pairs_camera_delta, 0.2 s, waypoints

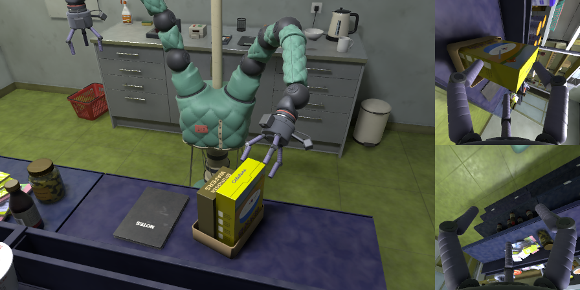R -504 -366 1263, 1 82 58, 98 10 -15, 102. L 114 58 887, -48 82 -29, 17 -24 -96, 92. Camera 743, -1 -82 -57

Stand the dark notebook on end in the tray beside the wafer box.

R: position x=-1 y=+1 z=+0 rotation rx=-0.1 ry=+0.0 rz=+0.0 grip=+1 | L: position x=-60 y=-22 z=+33 rotation rx=-2.0 ry=+7.6 rz=-1.9 grip=-13
